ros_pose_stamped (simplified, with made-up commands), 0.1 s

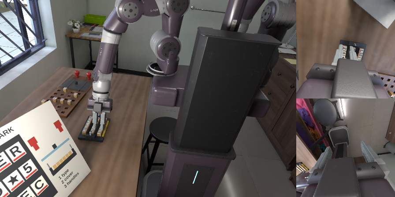R 306 -168 279, 0 0 -100, 0 -100 0, 94. L -90 425 69, -34 0 -94, -1 100 0, 20. Base. Camera -739 223 661, 84 1 -54, 8 -99 10
right_pose: {position: {x: 0.3058, y: -0.1676, z: 0.2792}, orientation: {x: 1.000, y: 0.000, z: 0.000, w: 0.001}}
right_gripper: {position: 0.0940}
left_pose: {position: {x: -0.0895, y: 0.4250, z: 0.0688}, orientation: {x: 0.005, y: -0.985, z: -0.001, w: 0.171}}
left_gripper: {position: 0.0203}
base: {forward: 0.0000, left: 0.0000, turn_left: 0.000}

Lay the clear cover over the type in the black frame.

right_pose: {position: {x: 0.3058, y: -0.1677, z: 0.2792}, orientation: {x: 1.000, y: 0.000, z: 0.000, w: 0.001}}
left_pose: {position: {x: -0.0731, y: 0.4353, z: 0.0744}, orientation: {x: 0.004, y: -0.986, z: 0.003, w: 0.168}}
left_gripper: {position: 0.0279}
base: {forward: 0.0000, left: 0.0002, turn_left: 0.000}
